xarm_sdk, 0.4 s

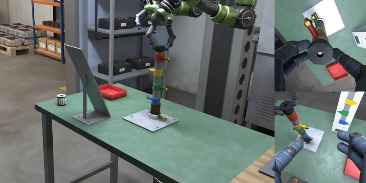R 427 -133 385, 69 32 -64, 42 -91 0, 57, tips 0 -38 145, 12 37 146, -12 37 146. L 530 35 327, 0 0 -100, 82 -57 0, 34, tips 0 27 145, 12 -25 146, -12 -25 146. Base. Camera 1545 848 563, -70 -64 -32, -69 73 5
right.set_servo_cartesian([426.9, -132.9, 384.6, 180.0, -50.0, 25.0])
right.set_gripper_position(387)
right.move_thumb(0.0, -37.9, 145.4)
right.move_index(11.5, 36.6, 146.4)
right.move_middle(-11.5, 36.6, 146.4)
left.set_servo_cartesian([530.1, 35.5, 327.4, 179.9, 0.0, 55.4])
left.set_gripper_position(232)
left.move_thumb(0.0, 26.6, 144.7)
left.move_index(11.5, -24.6, 146.0)
left.move_middle(-11.5, -25.4, 146.2)
base.move(0.0, 0.0, 0.0)

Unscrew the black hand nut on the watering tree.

right.set_servo_cartesian([427.0, -132.8, 384.6, 180.1, -50.1, 24.9])
right.set_gripper_position(389)
right.move_thumb(0.0, -38.2, 145.2)
right.move_index(11.5, 36.6, 146.2)
right.move_middle(-11.5, 36.6, 146.2)
left.set_servo_cartesian([527.0, 44.5, 325.3, 177.4, 0.4, 40.0])
left.set_gripper_position(420)
left.move_thumb(0.0, 46.2, 144.9)
left.move_index(11.5, -42.7, 146.5)
left.move_middle(-11.5, -43.0, 146.7)
